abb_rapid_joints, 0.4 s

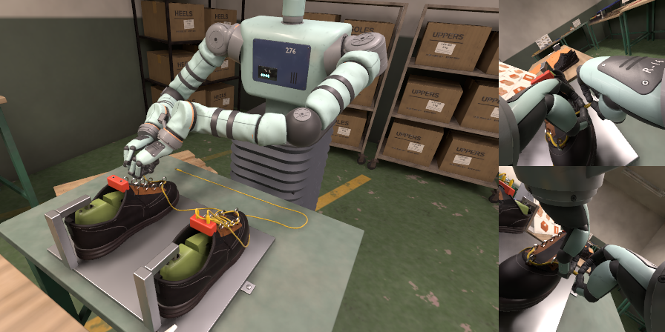R joints 17 42 -26 115 14 -46 70, 526 -190 85, 48 30 -83, 86 1 51, 0, tips 14 32 90, 16 44 91, 5 37 55. L joints 72 5 -69 74 42 -79 115, 524 -172 81, 9 -32 -94, -99 2 -10, 0, tips 15 -32 89, 16 -45 91, 6 -37 57. Torso joints 243. Base. Camera 927 361 491, -76 -41 -50, -50 86 6
T_ROB_R: MoveAbsJ [16.6,42.1,-26.1,115.4,14.5,-46.5,70.0], vmax, fine, tool0;
T_ROB_R: g_MoveTo 0.0;
T_ROB_R: Set_thumb [14.4,32.0,89.6];
T_ROB_R: Set_index [15.9,43.9,91.2];
T_ROB_R: Set_middle [5.1,37.3,55.2];
T_ROB_L: MoveAbsJ [72.2,5.3,-69.1,74.0,42.0,-78.6,115.1], vmax, fine, tool0;
T_ROB_L: g_MoveTo 0.0;
T_ROB_L: Set_thumb [14.9,-32.3,89.4];
T_ROB_L: Set_index [16.1,-44.6,91.1];
T_ROB_L: Set_middle [5.6,-36.6,57.1];
Set_torso [242.5];
Set_base [0.0,0.0,0.0];

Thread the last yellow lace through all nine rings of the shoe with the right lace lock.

T_ROB_R: MoveAbsJ [16.6,42.1,-26.2,114.9,14.3,-45.9,69.9], vmax, fine, tool0;
T_ROB_R: Set_thumb [14.4,30.9,89.7];
T_ROB_R: Set_index [15.9,44.8,91.2];
T_ROB_R: Set_middle [5.0,37.4,54.7];
T_ROB_L: MoveAbsJ [72.7,5.3,-69.9,73.6,42.3,-78.0,115.6], vmax, fine, tool0;
T_ROB_L: Set_thumb [16.0,-42.6,83.6];
T_ROB_L: Set_index [18.0,-33.6,84.8];
T_ROB_L: Set_middle [5.7,-36.6,54.2];
Set_torso [243.6];
Set_base [-0.1,0.1,0.0];
